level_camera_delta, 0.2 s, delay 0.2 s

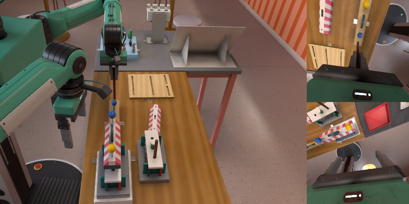R -172 532 524, 0 100 0, -8 0 -100, 110. L -128 697 1008, 0 100 1, -99 0 -11, 10. Base. Camera 890, 4 63 77, 100 -7 0

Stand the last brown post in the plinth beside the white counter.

R500500499 L540448440500500500490 B500500500
